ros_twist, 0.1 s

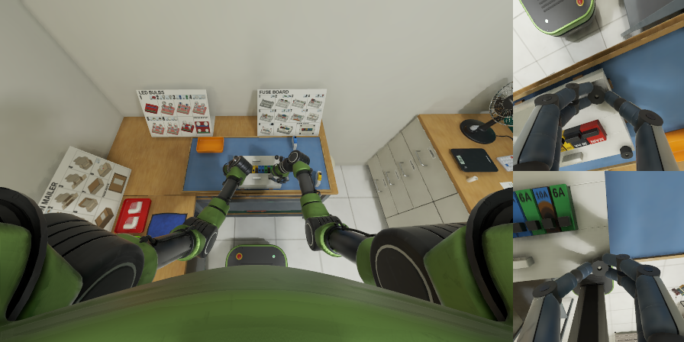R 515 -121 92, 1 -2 -100, -1 -100 2, 14, tips 0 -17 144, 12 14 146, -12 15 146. L 513 123 92, 0 -2 -100, 47 88 -2, 15, tips 0 16 144, 12 -16 146, -12 -16 146. Base. Head 0 63. Camera 98 1 1027, 45 0 -89, 0 -100 0

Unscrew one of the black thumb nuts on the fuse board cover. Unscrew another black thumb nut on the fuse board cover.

right_twist: {linear: {x: -0.003, y: -0.004, z: -0.004}, angular: {x: -0.01, y: -0.01, z: 2.04}}
right_gripper: {position: 0.000}
right_thumb: {thumb_x: 0.000, thumb_y: -0.017, thumb_z: 0.011}
right_index: {index_x: 0.000, index_y: 0.016, index_z: 0.001}
right_middle: {middle_x: 0.000, middle_y: 0.010, middle_z: 0.001}
left_twist: {linear: {x: -0.004, y: -0.003, z: 0.001}, angular: {x: -0.03, y: 0.02, z: 2.04}}
left_gripper: {position: 0.000}
left_thumb: {thumb_x: 0.000, thumb_y: 0.000, thumb_z: 0.000}
left_index: {index_x: 0.000, index_y: 0.000, index_z: 0.000}
left_middle: {middle_x: 0.000, middle_y: 0.003, middle_z: -0.010}
cmd_vel: {linear: {x: 0.000, y: 0.000}, angular: {z: 0.00}}
head: {pan: 0.00, tilt: 0.00}
